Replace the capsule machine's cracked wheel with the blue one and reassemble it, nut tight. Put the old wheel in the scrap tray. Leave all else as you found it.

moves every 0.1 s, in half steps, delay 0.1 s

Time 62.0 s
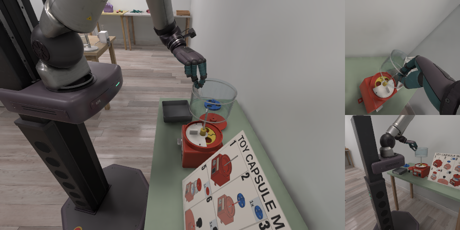C538 R526563383520595474558468426000t515543623i523554625m507554625r490541557l478541551e482471346

R594464530499510499500m497480488r500502499
R606496535500512497500
R610528536500512497500e574568547
R607550536500510497500
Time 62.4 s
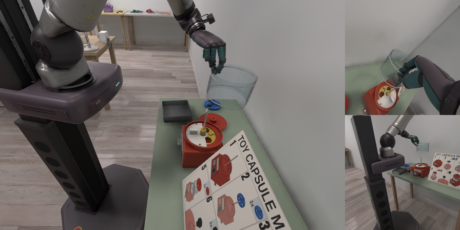C538 R543557389518595473553468422000t515543623i524553625m507554625r490543556l478542551e490477352

R594574530499508499500
R581590526499508499500
R565604523500506497500
R554614518500506497500
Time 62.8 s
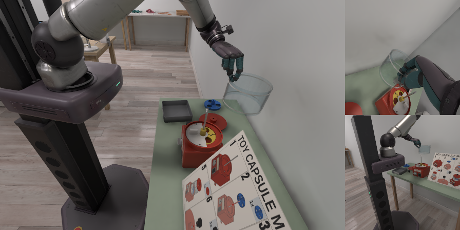C538 R561571394516595472549468419000t515543623i524553625m507554625r490543556l478542551e502492361

R540620512
R532624509500502497500e536594535
R520626507e532596531
R514626505501502499500
